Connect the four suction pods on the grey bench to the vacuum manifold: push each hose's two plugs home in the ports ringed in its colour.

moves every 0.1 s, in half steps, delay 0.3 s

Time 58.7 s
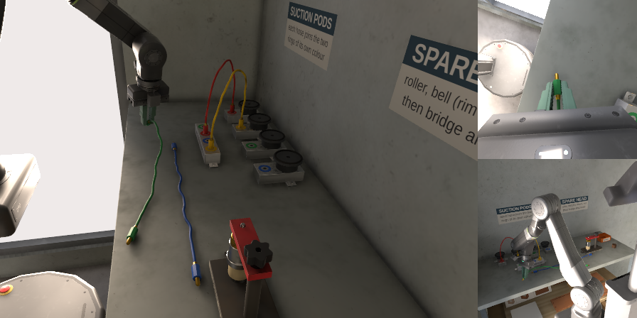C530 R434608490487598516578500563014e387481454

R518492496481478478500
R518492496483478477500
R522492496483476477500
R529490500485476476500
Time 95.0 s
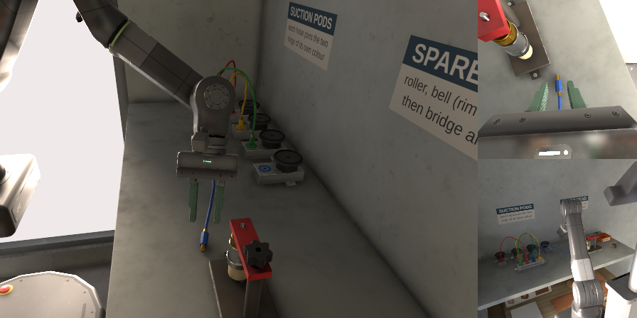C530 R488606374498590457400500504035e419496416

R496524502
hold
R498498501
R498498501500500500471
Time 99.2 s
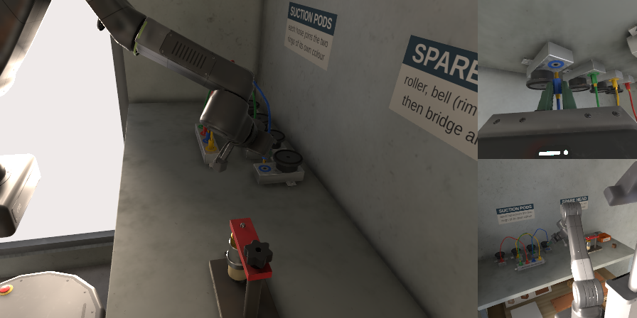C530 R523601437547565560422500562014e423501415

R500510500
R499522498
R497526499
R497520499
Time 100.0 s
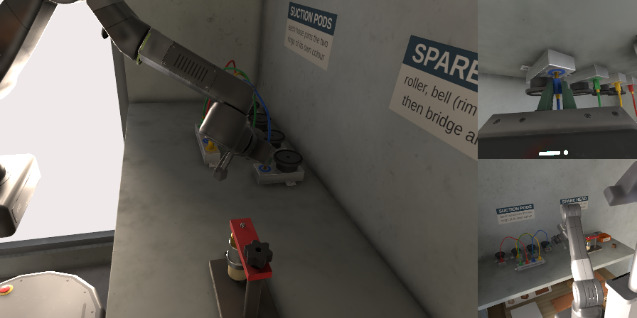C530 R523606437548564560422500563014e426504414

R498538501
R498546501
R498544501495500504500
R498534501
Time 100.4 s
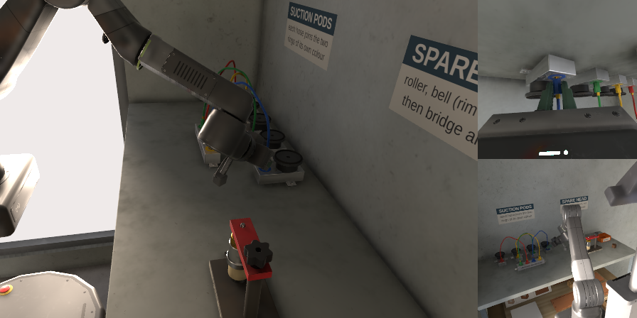C530 R523608437550562561422500563014e428506413

R498516501
R498496501
R498492501
hold
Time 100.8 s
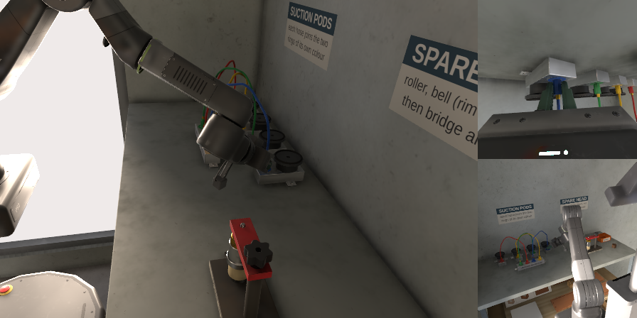C530 R523609437550561562422500563014e429507413

hold
R497490499500500500517
hold
hold
hold
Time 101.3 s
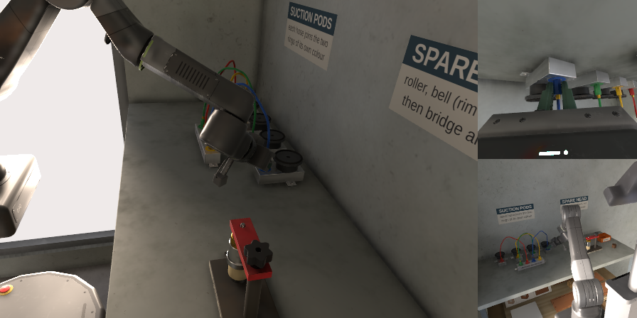C530 R523609438548564560422500563014e428506414

hold
R496500500
hold
hold
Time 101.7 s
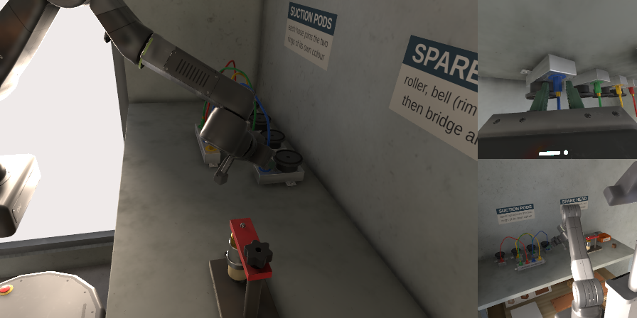C530 R523608437548564560422500563031e427505414

hold
hold
R485484487
R473468471
R460450461498500501500
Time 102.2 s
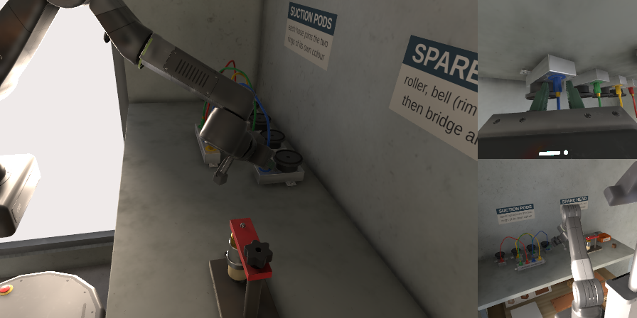C530 R523608437548564560422500563031e427505414

R452442463495500503540
R444438464490500507540
R441438468487500510540
R445446472485500511540
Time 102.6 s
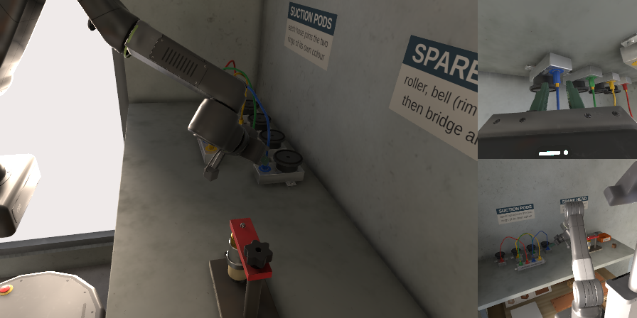C530 R517601431548565560422500563031e422500411

R456458476489500510540
R474476486494500507540
R489490496497500503539
hold
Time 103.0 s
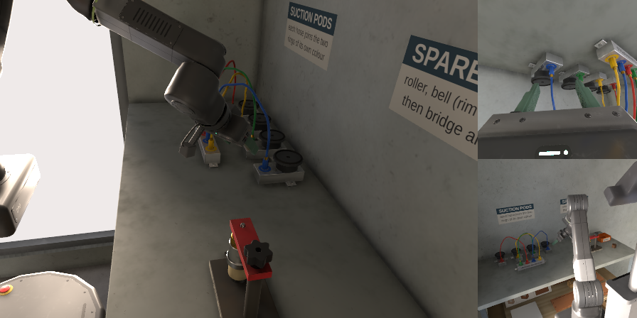C530 R505589424543573553422500563071e409488411

hold
hold
hold
hold
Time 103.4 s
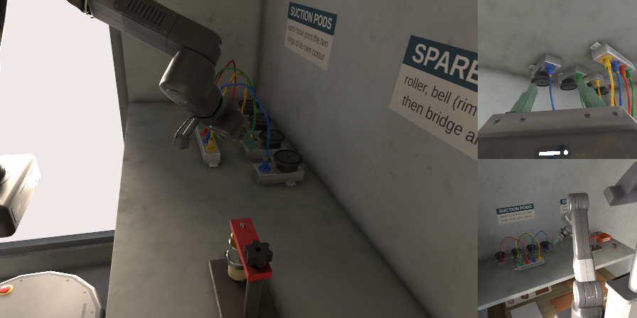C530 R503587423542575552422500563086e406486412

hold
hold
hold
hold
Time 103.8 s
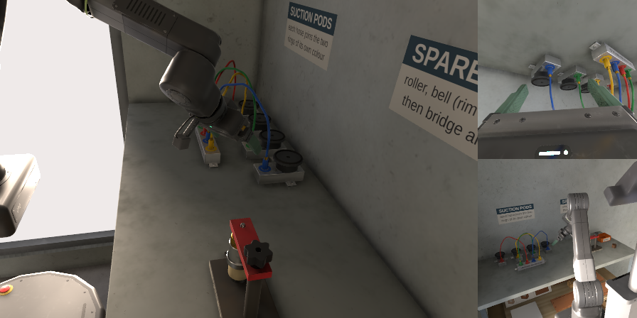C530 R503587423542575552422500563110e406486412

hold
hold
hold
hold
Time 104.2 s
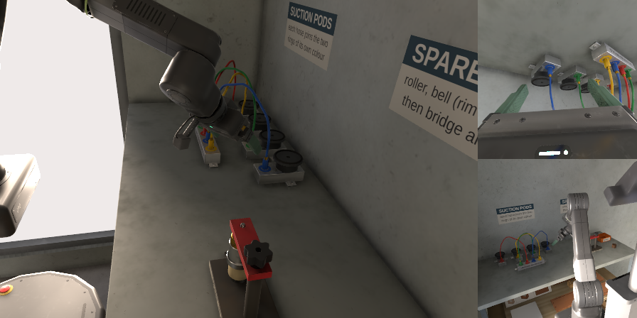C530 R503587423542575552422500563110e406486412

done
